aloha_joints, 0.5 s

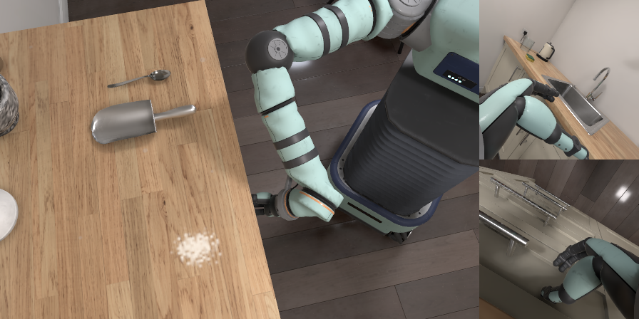R joints 107 57 -101 98 97 -113 -11, 611 -314 798, 44 -88 -14, -7 13 -99, 36, tips 12 15 104, 18 63 106, 3 63 105. L joints 63 48 -2 121 66 -78 131, 619 149 1086, 43 -89 -15, -90 -44 1, 81, tips 13 10 103, 18 -89 104, 3 -89 105. Torso joints 105. Camera 837 -162 1694, -33 -21 -92, -54 84 0
[1.100, 0.844, -0.033, 2.105, 1.153, -1.364, 2.293, 1.00, 0.013, 0.010, 0.103, 0.018, -0.089, 0.104, 0.003, -0.089, 0.105, 1.869, 0.998, -1.766, 1.706, 1.690, -1.973, -0.189, 0.44, 0.012, 0.015, 0.104, 0.018, 0.063, 0.106, 0.003, 0.063, 0.105, 0.105]

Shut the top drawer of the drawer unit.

[1.106, 0.839, -0.041, 2.098, 1.147, -1.363, 2.291, 1.00, 0.013, 0.010, 0.103, 0.018, -0.089, 0.104, 0.003, -0.089, 0.105, 1.855, 1.006, -1.758, 1.679, 1.666, -1.950, -0.230, 0.45, 0.012, 0.014, 0.105, 0.018, 0.063, 0.106, 0.003, 0.063, 0.105, 0.105]
